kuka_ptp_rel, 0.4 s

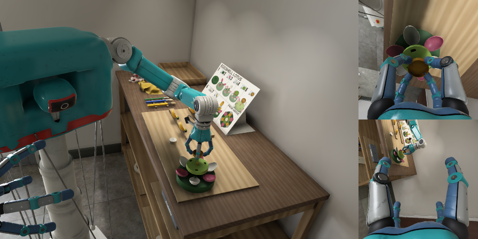R joints 79 70 -82 87 -3 60 154, 491 -176 428, -6 97 -24, 92 15 37, 126, tips 0 -73 123, 72 0 123, 0 72 123, -72 0 123. L joints 15 52 -12 109 -123 105 154, 379 408 142, -1 0 -100, -59 81 0, 37, tips 0 25 122, 25 0 123, 0 -25 123, -25 0 123. Torso joints 601. Base. Camera 863 -262 769, -58 64 -51, 71 70 8

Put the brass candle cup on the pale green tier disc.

R: PTP_REL {A1 -0.02, A2 -0.10, A3 -0.01, A4 -0.21, A5 0.01, A6 0.12, A7 -0.01}
L: PTP_REL {A1 1.85, A2 -1.20, A3 -1.65, A4 -2.34, A5 -1.07, A6 -0.64, A7 0.93}
L: GRIP(22.0)
